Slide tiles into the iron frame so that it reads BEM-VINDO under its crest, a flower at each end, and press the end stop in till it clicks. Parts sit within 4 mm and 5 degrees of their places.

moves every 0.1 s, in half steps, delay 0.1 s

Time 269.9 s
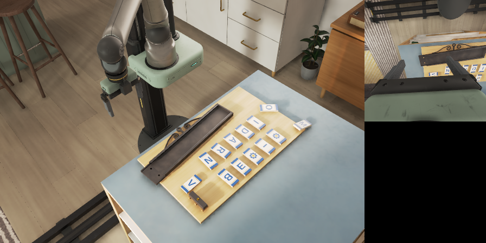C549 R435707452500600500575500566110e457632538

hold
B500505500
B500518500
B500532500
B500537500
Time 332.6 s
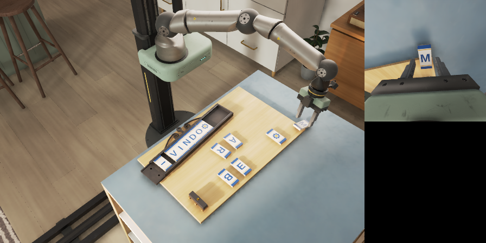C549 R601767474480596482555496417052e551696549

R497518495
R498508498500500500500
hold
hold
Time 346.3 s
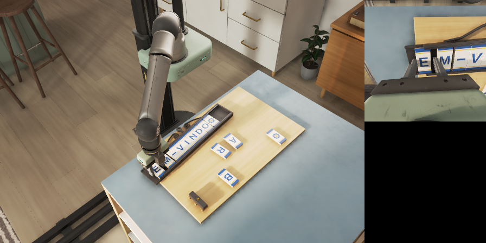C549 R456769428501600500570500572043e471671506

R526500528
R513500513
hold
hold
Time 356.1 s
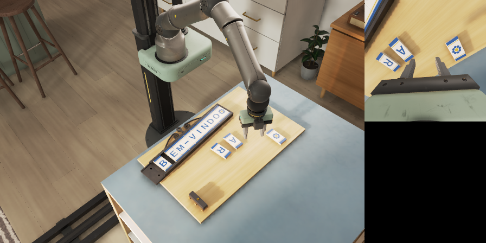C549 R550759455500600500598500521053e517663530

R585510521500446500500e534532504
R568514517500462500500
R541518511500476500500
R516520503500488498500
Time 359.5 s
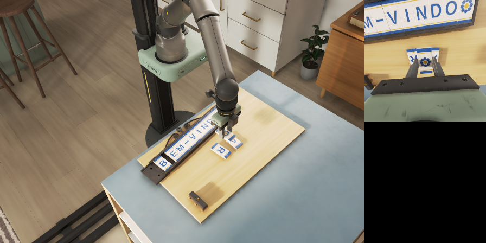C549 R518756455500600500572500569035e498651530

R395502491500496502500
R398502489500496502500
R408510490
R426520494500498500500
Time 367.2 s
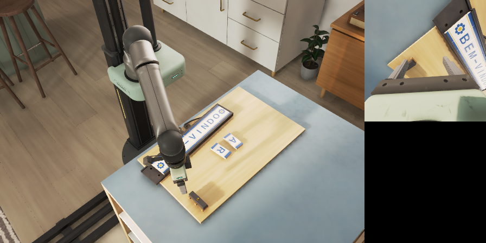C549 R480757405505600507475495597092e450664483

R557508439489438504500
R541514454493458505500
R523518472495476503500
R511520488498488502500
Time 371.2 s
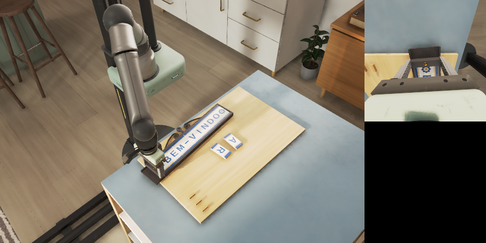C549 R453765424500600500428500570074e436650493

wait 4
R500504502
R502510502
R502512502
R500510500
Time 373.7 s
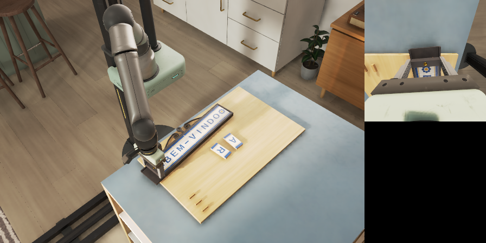C549 R451765423500600500428500570074e435651492

R452498450
R454498451
R455498453
R472498471
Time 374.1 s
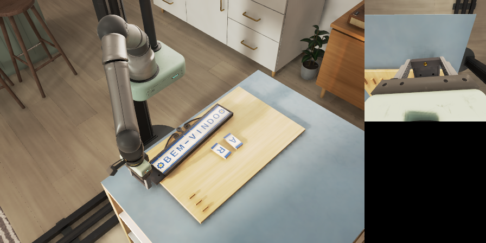C549 R440764412500600501428500570074e430657486

hold
hold
hold
hold
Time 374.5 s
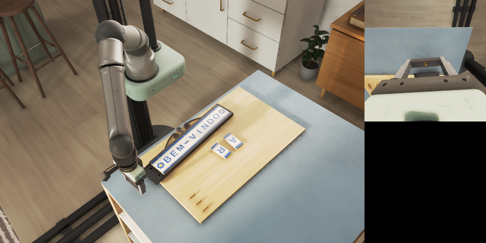C549 R437764408500600500428500570074e428659485

R500498498
hold
hold
hold
R515488518
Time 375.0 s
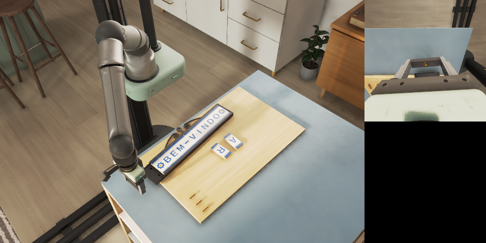C549 R437764408500600500428500570074e428659485

R531478534
R551480555
R561494565
R555504557502498498500
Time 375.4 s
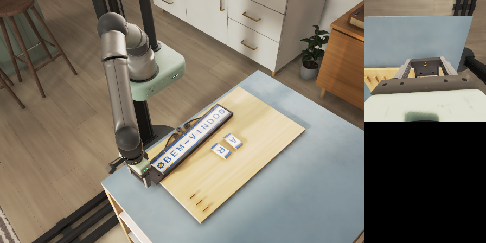C549 R443761414500600500428500570074e431653489

R540510542
R521516525
R510514510
R502510502
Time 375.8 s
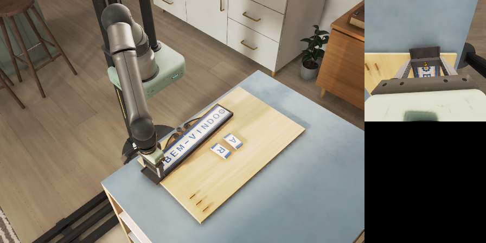C549 R453763424501600501428500569074e435650493

hold
hold
R500498500
hold
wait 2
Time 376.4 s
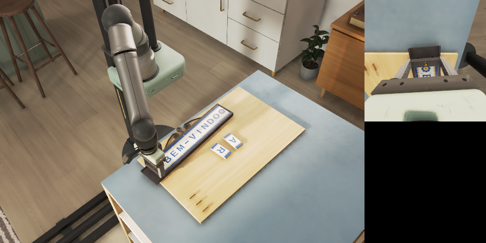C549 R453765424501600501428500569074e435650493

hold
R500506500
R500512500
R500512500
R500508500
R500508500
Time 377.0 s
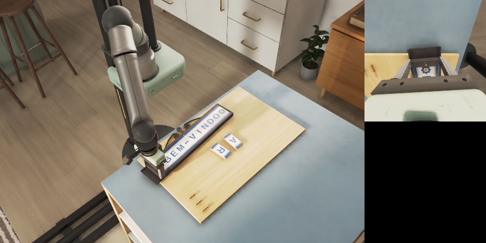C549 R453766424501600501428500569074e435651492

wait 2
R500502500
R500498500
R500492500
R500486500
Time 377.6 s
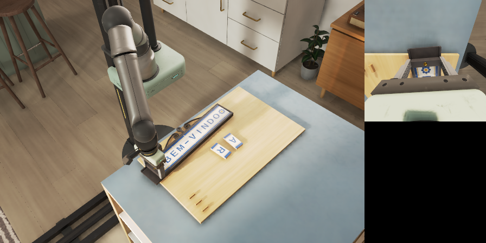C549 R453766424501600501428500569074e435651492

hold
hold
hold
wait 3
R480498479
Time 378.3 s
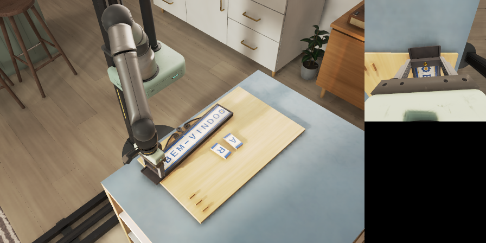C549 R453765424501600501428500569074e435650493

R459498456
R450498448500502500500
R452496450
R452496450
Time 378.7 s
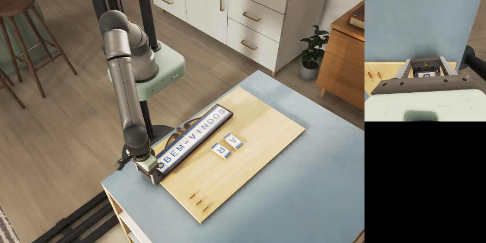C549 R446765417501600501428500569074e431654489

R455500453
R474500472
R492498490
hold
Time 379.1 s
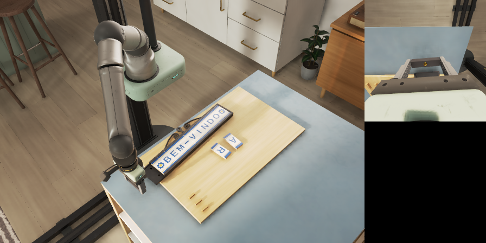C549 R437765408501600501428500570074e427659484

hold
hold
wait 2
R513492513
R528486529
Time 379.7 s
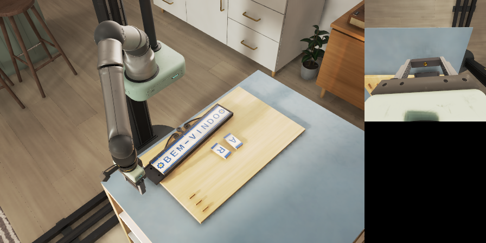C549 R437764408501600501428500570074e427659485

R543486545e526466528
R551494555
R549500554
R541506544
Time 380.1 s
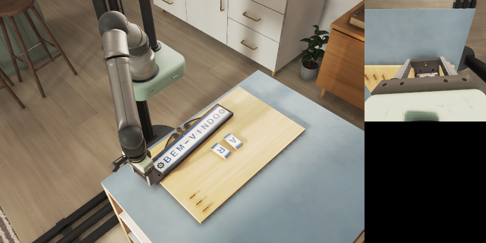C549 R446762417501600501428500570074e432653490

R528510529
R516512518
R506512508
R503510503
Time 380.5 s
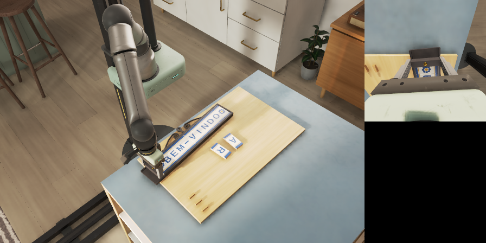C549 R452764424501600501428500570074e435650493

R502508500
R500506500
R500506500
R500508500
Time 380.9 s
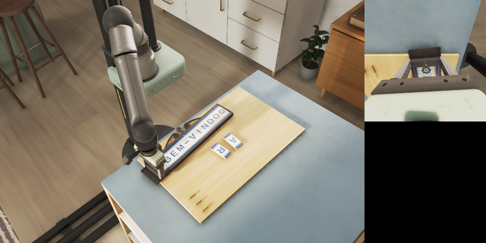C549 R453766424501600501428500570074e435651492

hold
hold
R500506500
R500510500
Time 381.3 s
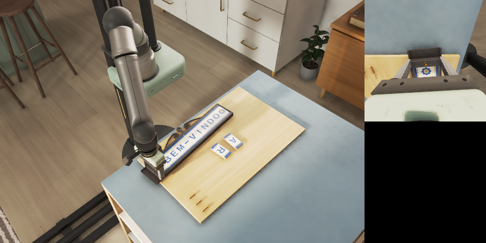C549 R452768424501600501428500570074e436651491

R500514500
R500516500
hold
R500516500
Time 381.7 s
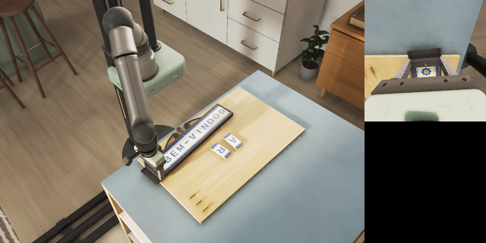C549 R452768424500600500428500570074e436651491

hold
hold
R500504500
R500496500
R500494500
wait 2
R500494500502500498514
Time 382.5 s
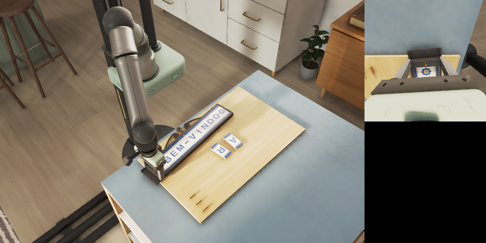C549 R452768424500600500428500570074e436651491

hold
hold
hold
R502490500
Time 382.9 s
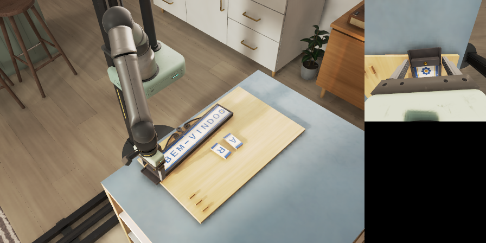C549 R452767424501600501428500570088e435651491

R500470500
R495442497500500500522
R488418489
R484404482
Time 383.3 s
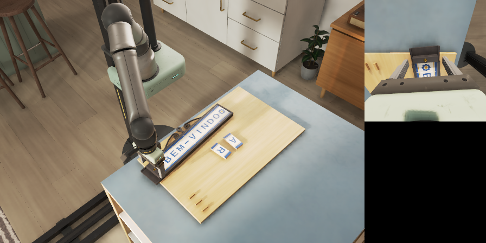C549 R452760424501600501428500570103e435648494

R480402479
R483424484
R492464492
R498494498500500500500
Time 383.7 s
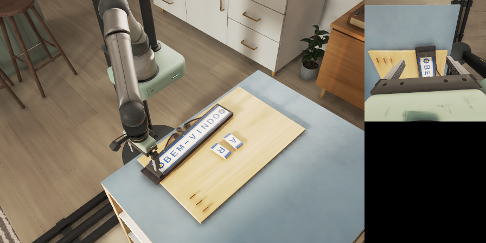C549 R448740420501600501428500570110e432644500

hold
hold
hold
hold
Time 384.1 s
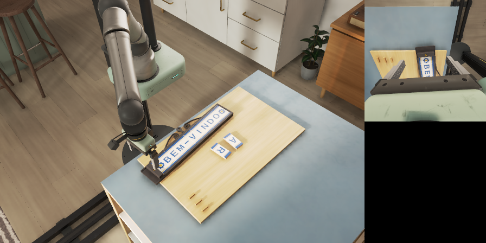C549 R448739420501600501428500570110e432644500

hold
hold
hold
hold
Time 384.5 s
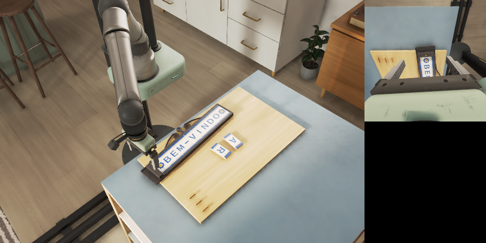C549 R448740420501600501428500570110e432644500

done
